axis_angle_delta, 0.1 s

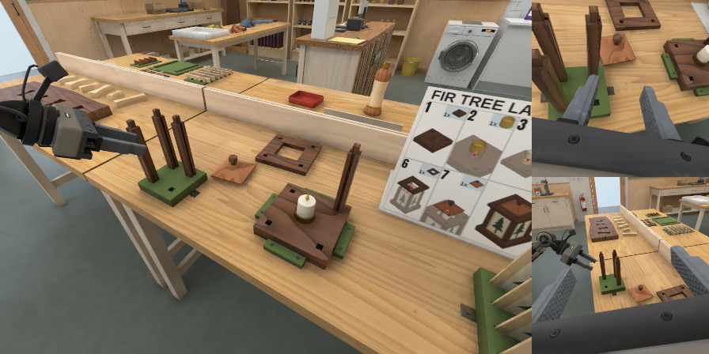R 354 -80 454, 63 77 -11, 77 -60 19, 110. L 496 309 196, 58 -58 -57, -70 -71 0, 48. Base. Camera 125 9 438, 77 8 -64, 10 -100 0

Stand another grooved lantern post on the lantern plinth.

right position: 0.0 0.0 0.0
left position: 2.0 4.7 -1.0; rotation: 0.05 0.01 1.00 9.5
base: 0.0 0.0 0.0
